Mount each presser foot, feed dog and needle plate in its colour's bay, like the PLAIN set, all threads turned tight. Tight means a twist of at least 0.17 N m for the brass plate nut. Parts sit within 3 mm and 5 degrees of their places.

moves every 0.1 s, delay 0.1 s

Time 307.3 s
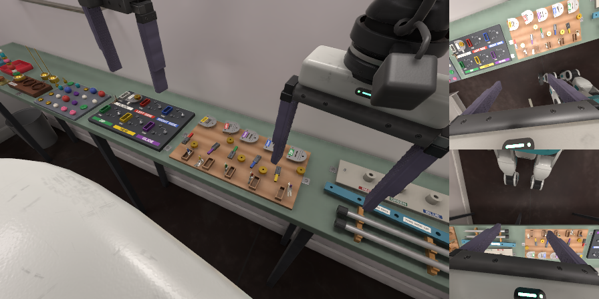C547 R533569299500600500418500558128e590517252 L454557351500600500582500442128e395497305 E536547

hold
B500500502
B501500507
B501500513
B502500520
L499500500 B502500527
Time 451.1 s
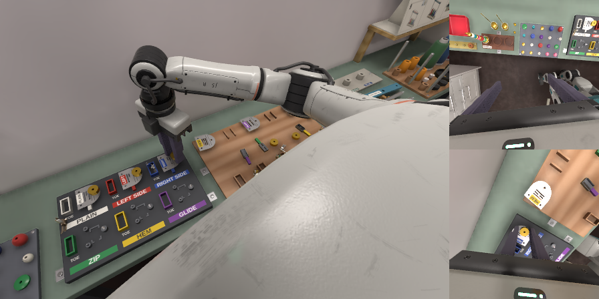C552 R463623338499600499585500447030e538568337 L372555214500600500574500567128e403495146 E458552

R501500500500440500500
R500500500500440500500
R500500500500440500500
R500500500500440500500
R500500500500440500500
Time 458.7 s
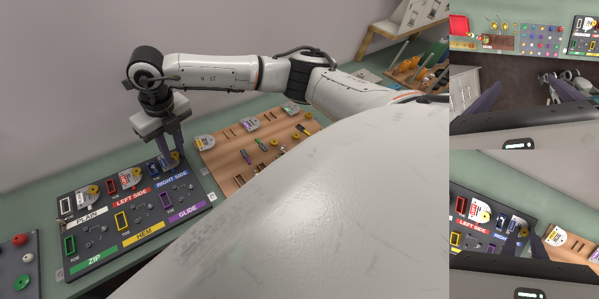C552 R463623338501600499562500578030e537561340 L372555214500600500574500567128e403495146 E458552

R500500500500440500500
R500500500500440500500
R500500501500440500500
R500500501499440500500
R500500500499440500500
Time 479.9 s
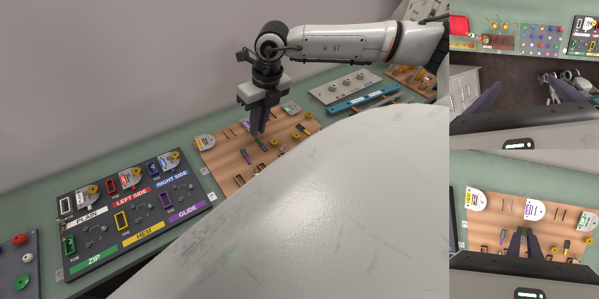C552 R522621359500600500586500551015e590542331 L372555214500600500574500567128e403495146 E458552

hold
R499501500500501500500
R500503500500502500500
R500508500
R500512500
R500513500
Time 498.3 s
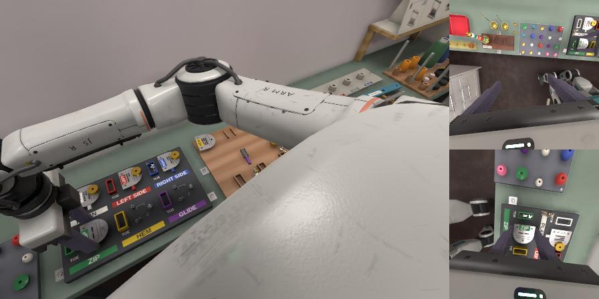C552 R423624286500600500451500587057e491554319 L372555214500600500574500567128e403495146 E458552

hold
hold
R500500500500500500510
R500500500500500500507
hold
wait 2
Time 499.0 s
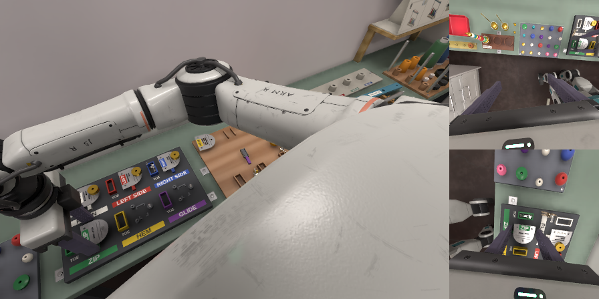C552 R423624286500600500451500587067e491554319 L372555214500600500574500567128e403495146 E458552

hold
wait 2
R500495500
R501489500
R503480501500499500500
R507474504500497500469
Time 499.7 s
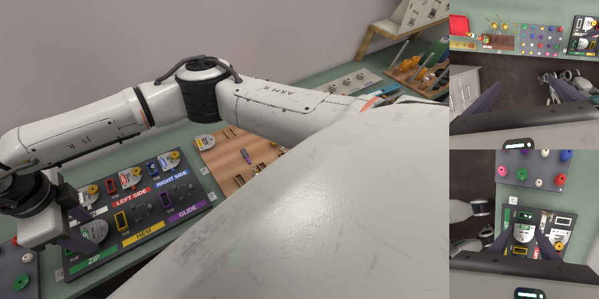C552 R424622286500600500451500587064e491553320 L372555214500600500574500567128e403495146 E458552

R518480512500492500500
R531490519500486499500
R542497526500482499500
R549499530500479500500
R552500532500477500500
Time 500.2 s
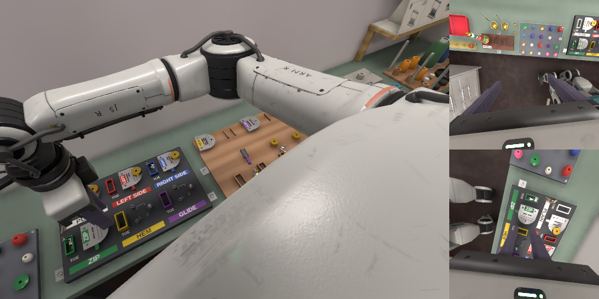C552 R436614294500600500435499576033e502548330 L372555214500600500574500567128e403495146 E458552

R553501532500476499500
R554501532500477498500
R554501532500477498500
R553501532500476499500
R553501532500476499500
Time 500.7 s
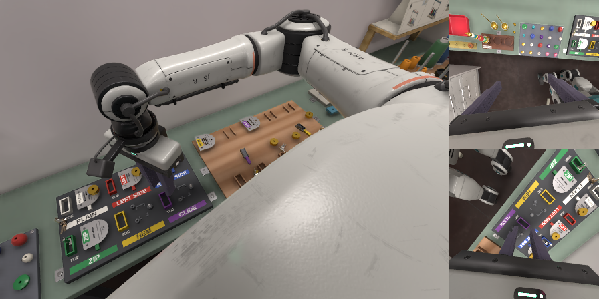C552 R465614311499600501409499542033e533547343 L372555214500600500574500567128e403495146 E458552

R553500532500477498500
R553500532500477498500
R553501532500477499500
R553501533500477499500
R553503533500477499500
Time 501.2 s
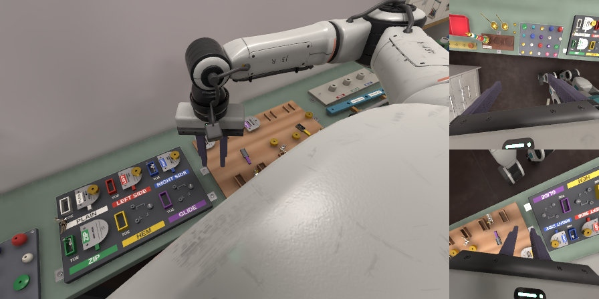C552 R494614329499600500400499499033e568543342 L372555214500600500574500567128e403495146 E458552

R552505532500476499500
R552508532500476499500
R552510532500477500500
R547510528501479500500
R539509524501482499500
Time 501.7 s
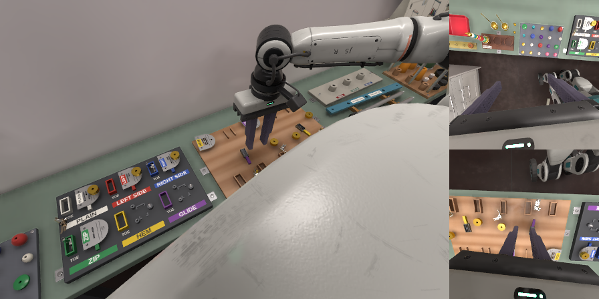C552 R522617346500600499410499457033e594538328 L372555214500600500574500567128e403495146 E458552

R525507516501488499500
R513504508500494500500
R505501503
hold
R500500500501500499500
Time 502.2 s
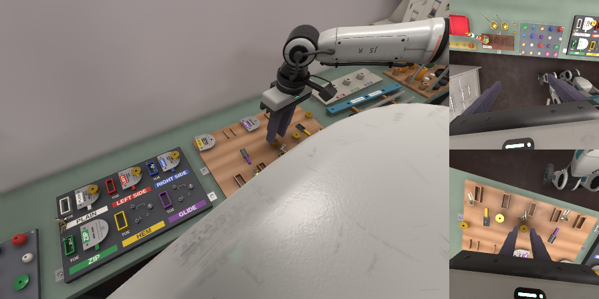C552 R535620354499600500420499440033e601536322 L372555214500600500574500567128e403495146 E458552

hold
hold
R500501500
R500503500499501500500
R500507500
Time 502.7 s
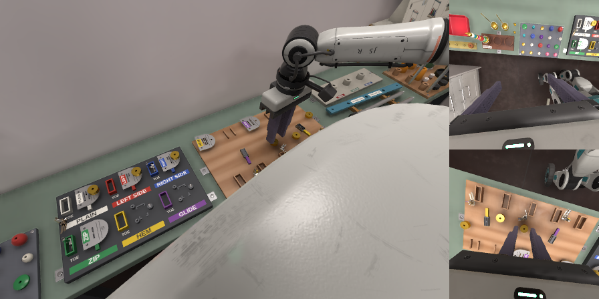C552 R535620354500600501420501440033e601536322 L372555214500600500574500567128e403495146 E458552

R500511500
R499512500
R499511500
R500508500
R500504500
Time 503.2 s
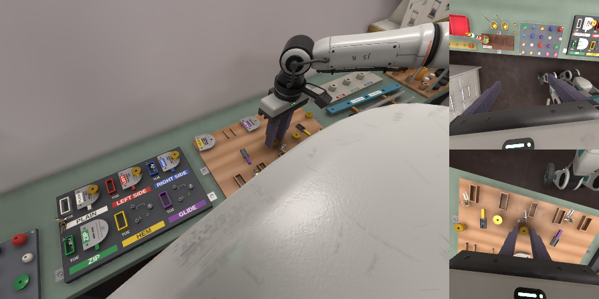C552 R534626354500600500419500441033e600537324 L372555214500600500574500567128e403495146 E458552

hold
hold
R500500500500500500495
hold
hold
hold
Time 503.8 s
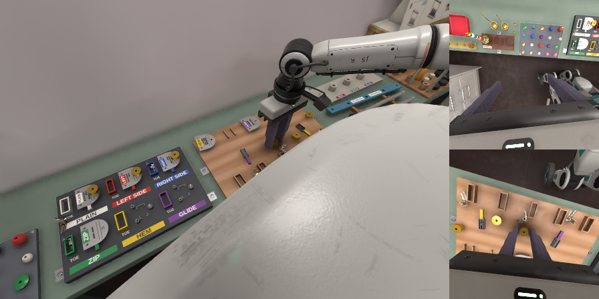C552 R534627354500600500419500441031e599537324 L372555214500600500574500567128e403495146 E458552

R500500500500500500495
hold
R500500500500500500495
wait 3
R500495500
R500489500
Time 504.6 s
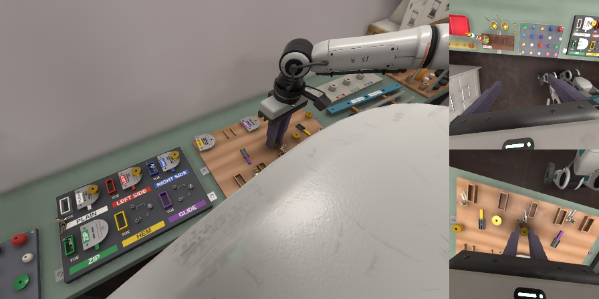C552 R534627354500600500419500441024e599537324 L372555214500600500574500567128e403495146 E458552

R497478498500499500500
R491469495500497500500
R478472487500493500500
R465482479500488500500
R454492472500484500500e471506525
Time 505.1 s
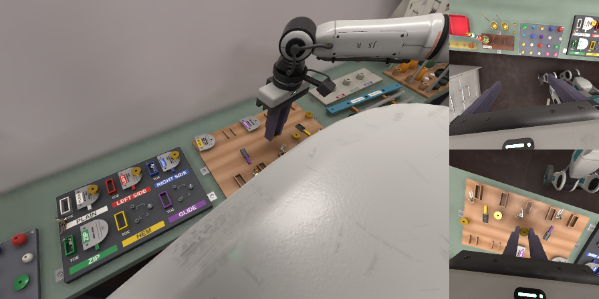C552 R530615351500600500422500437024e599536324 L372555214500600500574500567128e403495146 E458552

R448497468499481500500e462508528
R446499467499481500500e454508529
R446501467500481500500e448508527
R446500467500481500500
R445500466499481501500
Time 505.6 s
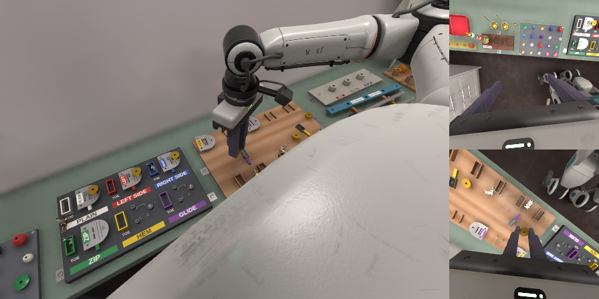C552 R503613335501600500448501415024e577541338 L372555214500600500574500567128e403495146 E458552

R445500467499481501500
R446500467500480501500
R446500466500480501500
R446500466500481501500
R445500467500481501500
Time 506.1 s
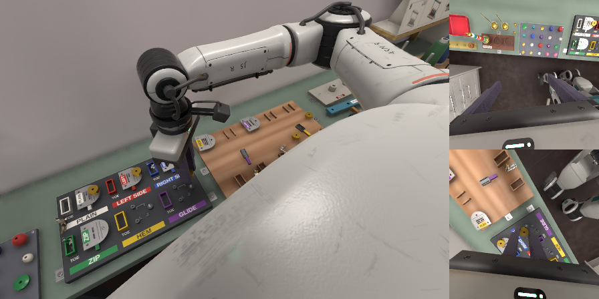C552 R473613316501600500482500402024e542545344 L372555214500600500574500567128e403495146 E458552

R445500467500481501500
R445500467500481501500
R446499467500481501500
R450500470500482501500
R457503474500485501500
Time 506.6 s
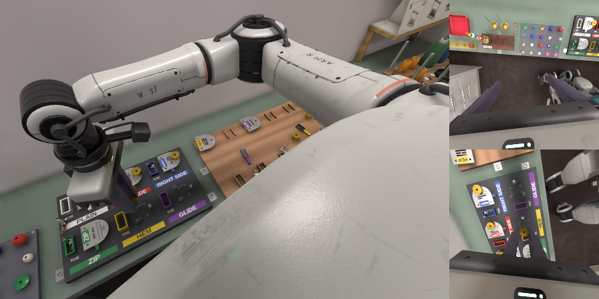C552 R443613298501600500518500402024e508546335 L372555214500600500574500567128e403495146 E458552

R471510483500490501500
R484517491500494501500
R493517497
R498511499
R500505501
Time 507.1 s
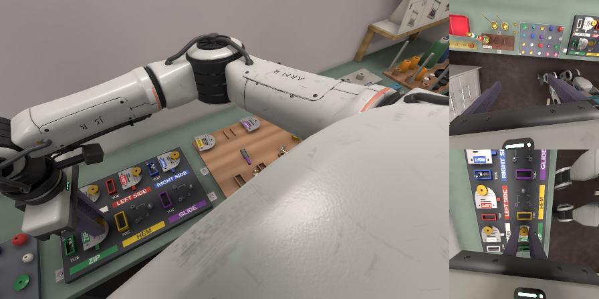C552 R430619289501600500535500406024e495548325 L372555214500600500574500567128e403495146 E458552

hold
hold
hold
R500501500499502501500
R500502500499503501500
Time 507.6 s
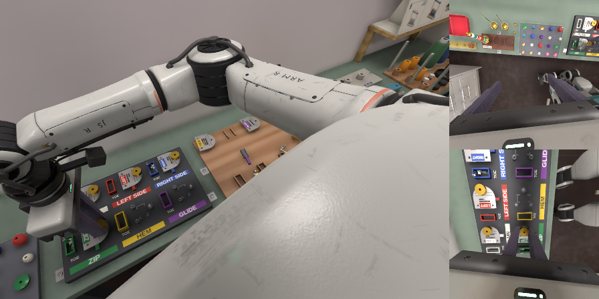C552 R429620290500600500534500406024e495549325 L372555214500600500574500567128e403495146 E458552

R500502500500502501500
R499503500
R500503500
R500503500
R500502500
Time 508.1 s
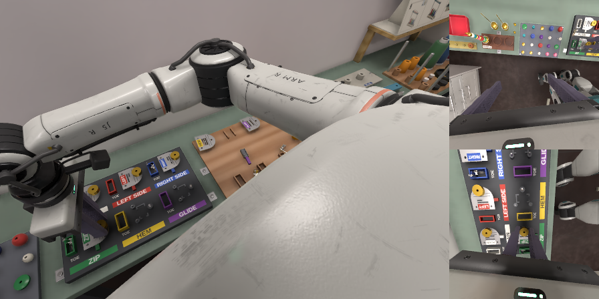C552 R429622290499600500532500405024e496550325 L372555214500600500574500567128e403495146 E458552

R500502500
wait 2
R500502500500525500500
R500502500500550500500
R500502500500560500500
R500502500500560500500
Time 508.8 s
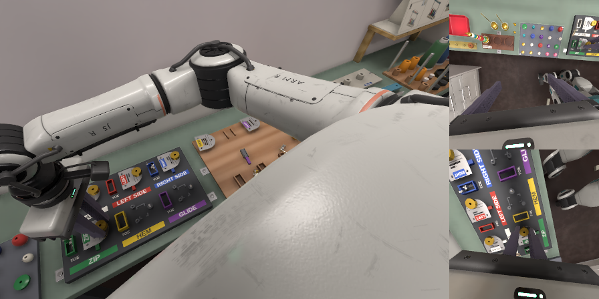C552 R429622290499600500497500400024e496551325 L372555214500600500574500567128e403495146 E458552

R500502500500560500500
R500502500500561500500
R500502500500561500500
R500502500500561500500
R500502500500561500500
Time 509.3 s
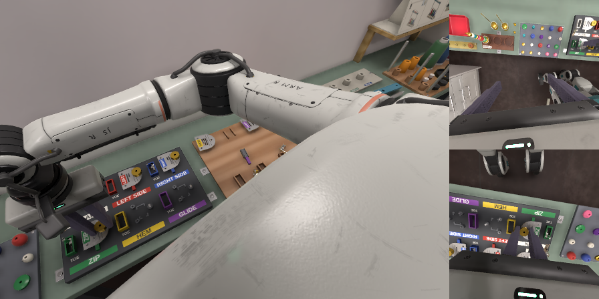C552 R429622290500600501409500460024e496554324 L372555214500600500574500567128e403495146 E458552

R500502500500561500500e501513496
R500502500500560500500
R500502500500560500500
R500502500500561500500
R500502500500561500500
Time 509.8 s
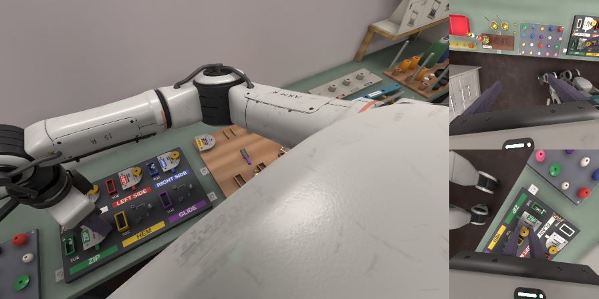C552 R429622290501600500424500565024e496559323 L372555214500600500574500567128e403495146 E458552

R500502500500561500500
R500502500500561500500
R500502500500561500500e501515493
R500502500500560500500
R499502500500560500500e501510495
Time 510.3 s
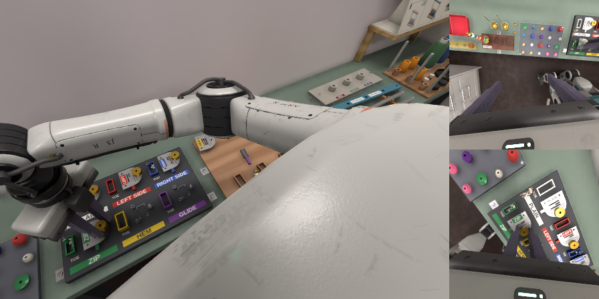C552 R429622290501600500526500597024e497565320 L372555214500600500574500567128e403495146 E458552

R500502500500561500500e500504498
R500502500500561500500
R500502500500561500500e501501500
R500502500500561500500
R500502500500560500500
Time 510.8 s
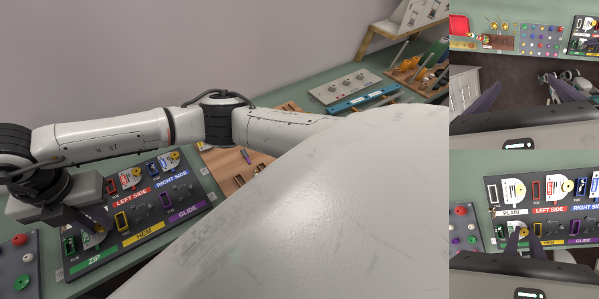C552 R429622290500600499598500518024e498568319 L372555214500600500574500567128e403495146 E458552

R500502500500560500500
R500502500500556500500
R500502500500536500500
hold
hold
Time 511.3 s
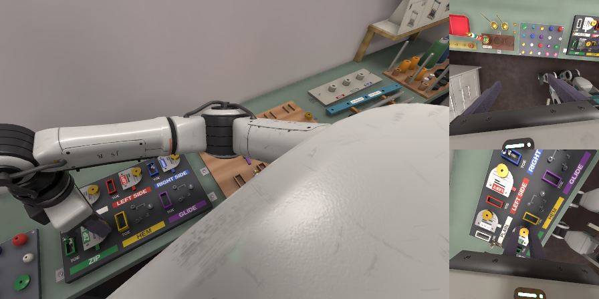C552 R429622290499600499571500429024e498573316 L372555214500600500574500567128e403495146 E458552

hold
R500502500500500500510
R500502500500500500506
hold
hold
R500500500500487500500
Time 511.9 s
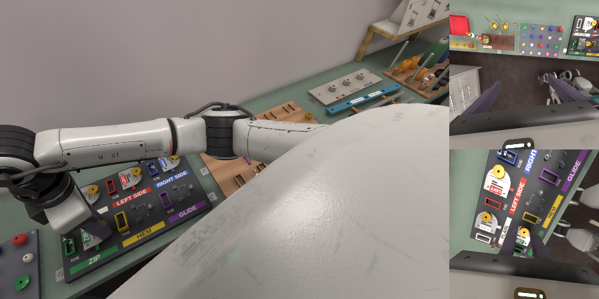C552 R429623289499600499569500428034e498573316 L372555214500600500574500567128e403495146 E458552

R500500500500463500500
R500499501500446500500
R500499500500441500500
R500500500499441500500
R500500500499440500500
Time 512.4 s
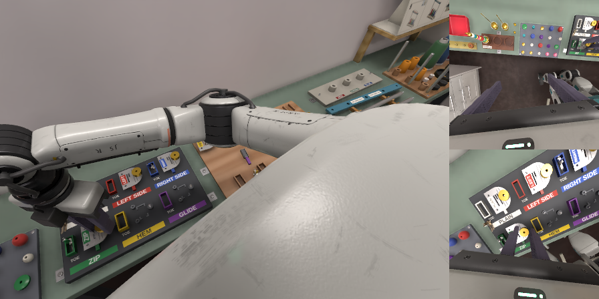C552 R429623289500600499600500500030e498568319 L372555214500600500574500567128e403495146 E458552

R500499500500440500500
R500499500500440500500
R500500500500440500500
R500500500500440500500
R500499500499440500500e499493503
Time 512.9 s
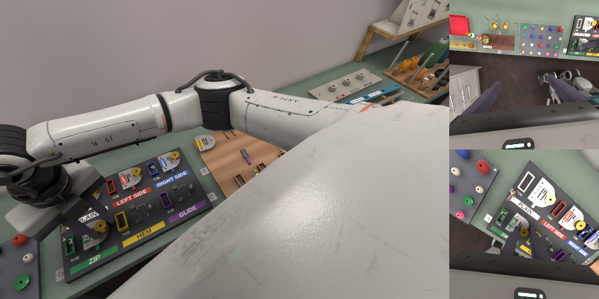C552 R429623290501600500543500590030e497561322 L372555214500600500574500567128e403495146 E458552

R500499500499441500500
R500499500500441500500
R500500500500440500500
R500500500499440500500
R500500500499440500500
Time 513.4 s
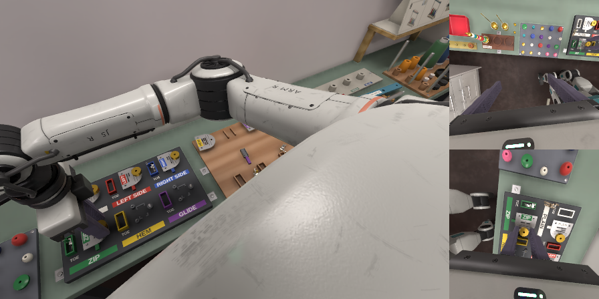C552 R429622290501600501437500578030e496555323 L372555214500600500574500567128e403495146 E458552

R500500500500440500500
R500500500500440500500
R500500500500441500500
R500500500500441500500
R500500500500440500500
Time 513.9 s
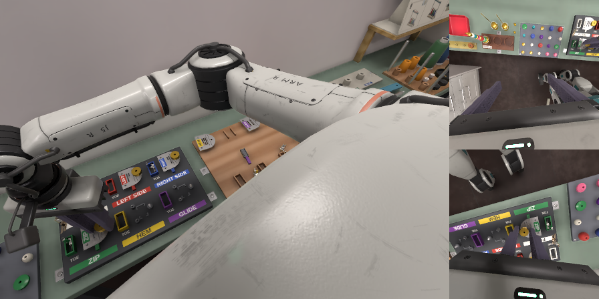C552 R429622290500600501403500478030e496551325 L372555214500600500574500567128e403495146 E458552

R500500501500440500500
R500500500500440500500
R500500500500440500500
R499500500500454500495
R500500500500478499500
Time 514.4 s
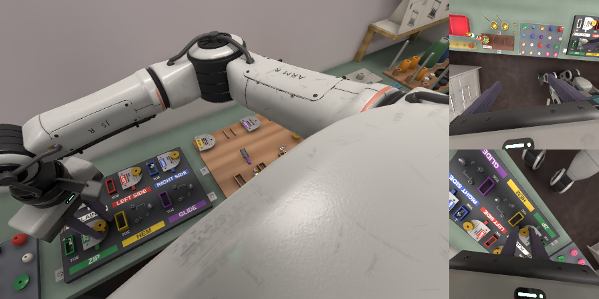C552 R429622290499600500476500403030e496547326 L372555214500600500574500567128e403495146 E458552

R500500499500494499500
hold
R500500500500500500495
hold
R500500500500500501495
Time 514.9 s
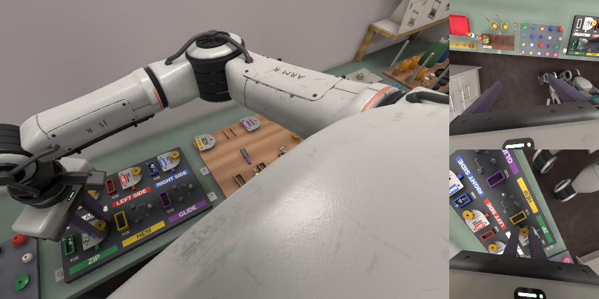C552 R429622290500600500487500401024e495547325 L372555214500600500574500567128e403495146 E458552

hold
R500500500500513500500e500504499
R500500500500536500500
R500500500500551500500
R500500500500556500500
